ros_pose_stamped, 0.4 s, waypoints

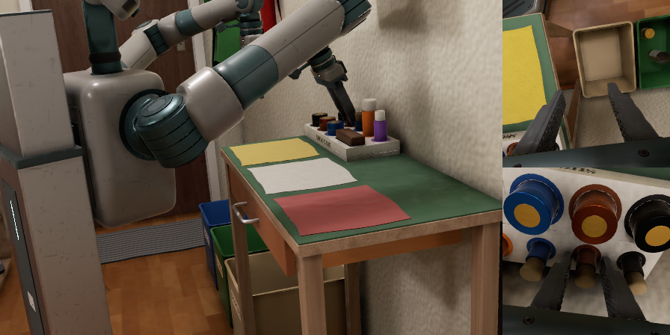R 711 -9 831, 38 -15 -91, 36 93 0, 40. L 571 232 907, 0 0 -100, 36 93 0, 60. Base. Camera -380 -1206 1176, 51 81 -27, 83 -55 -9
right_pose: {position: {x: 0.7112, y: -0.0086, z: 0.8313}, orientation: {x: 0.178, y: 0.962, z: -0.040, w: 0.204}}
right_gripper: {position: 0.0399}
left_pose: {position: {x: 0.5707, y: 0.2321, z: 0.9071}, orientation: {x: -0.183, y: -0.983, z: 0.002, w: 0.001}}
left_gripper: {position: 0.0598}
base: {forward: 0.0000, left: 0.0000, turn_left: 0.000}

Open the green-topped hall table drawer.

right_pose: {position: {x: 0.7002, y: -0.0053, z: 0.8548}, orientation: {x: 0.178, y: 0.962, z: -0.039, w: 0.205}}
left_pose: {position: {x: 0.5708, y: 0.2321, z: 0.9070}, orientation: {x: -0.183, y: -0.983, z: 0.001, w: 0.002}}
base: {forward: 0.0001, left: 0.0000, turn_left: 0.000}
